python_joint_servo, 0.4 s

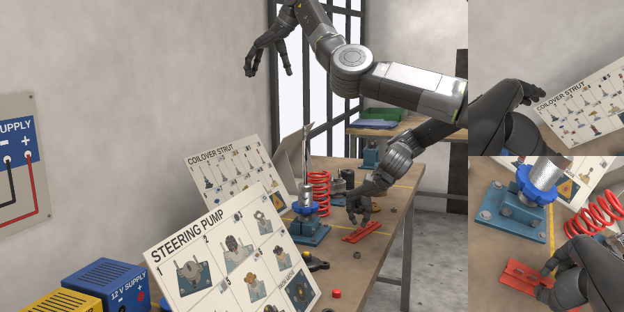R joints 55 15 -89 113 19 -110 109, 366 -14 50, 0 0 -100, 93 -36 0, 6, tips 15 31 124, 16 61 125, 6 44 74, -10 40 66, -21 39 59. L joints 105 3 -50 51 46 -101 35, 614 48 501, 0 0 -100, -100 0 0, 96, tips 15 12 123, 21 -106 124, 4 -106 125, -13 -107 122, -28 -104 102. Torso joints 320. Base. Camera 78 1254 567, 47 -85 -23, -88 -48 -5
right.servo_j([0.959, 0.270, -1.556, 1.972, 0.340, -1.923, 1.901])
right.gripper.move(0.006)
right.move_thumb(0.015, 0.031, 0.124)
right.move_index(0.016, 0.061, 0.125)
right.move_middle(0.006, 0.044, 0.074)
right.move_ring(-0.010, 0.040, 0.066)
right.move_little(-0.021, 0.039, 0.059)
left.servo_j([1.827, 0.046, -0.870, 0.889, 0.810, -1.768, 0.613])
left.gripper.move(0.096)
left.move_thumb(0.015, 0.012, 0.123)
left.move_index(0.021, -0.106, 0.124)
left.move_middle(0.004, -0.106, 0.125)
left.move_ring(-0.013, -0.107, 0.122)
left.move_little(-0.028, -0.104, 0.102)
torso.move(0.320)
base.move(0.000, 0.000, 0.000)

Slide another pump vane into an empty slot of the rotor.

right.servo_j([0.959, 0.274, -1.555, 1.974, 0.340, -1.920, 1.900])
right.move_thumb(0.015, 0.032, 0.124)
right.move_index(0.015, 0.062, 0.125)
right.move_middle(0.006, 0.043, 0.075)
right.move_little(-0.021, 0.039, 0.060)
